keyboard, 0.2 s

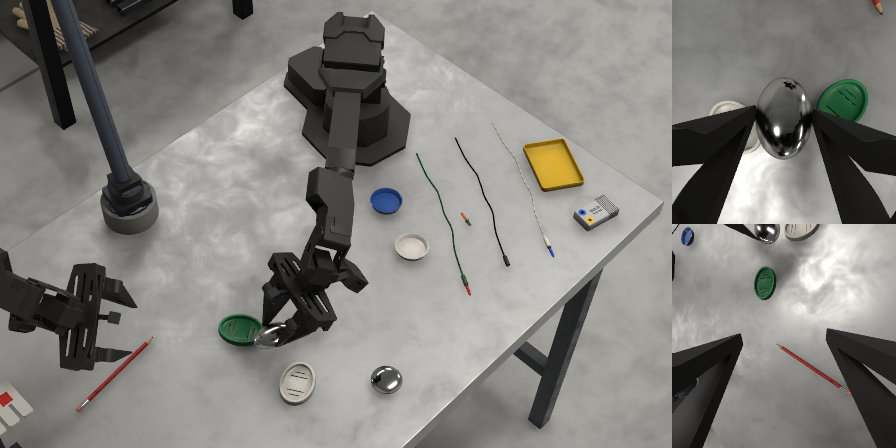R -292 1342 872, 49 81 32, -5 39 -92, 66. L -74 1440 933, -43 86 -26, -48 3 88, 44. Camera 2373, 1 78 62, 100 -2 0

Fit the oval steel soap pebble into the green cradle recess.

L> a10 f3 w13 e11 x5
